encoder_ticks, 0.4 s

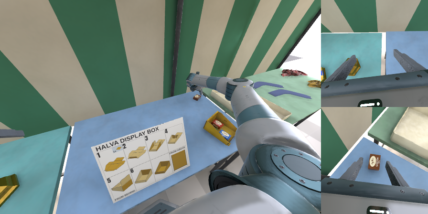R joints 77 54 -93 58 -131 67 88, 723 -738 93, 22 -60 -77, -94 -33 0, 78. L joints 69 73 -54 132 -119 87 60, 585 403 313, 64 7 -76, 11 -99 0, 128. Torso joints 736. Base. Head -27 42. Camera 130 -39 668, 66 -34 -67, -46 -89 0
2923,2667,985,2704,560,2813,3053,78,2834,2881,1439,3552,693,3033,2730,128,736,0,0,2048,1736,2524

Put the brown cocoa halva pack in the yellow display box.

2870,2623,991,2584,572,2730,3023,78,2833,2881,1439,3552,693,3033,2730,128,736,0,0,2048,1736,2524
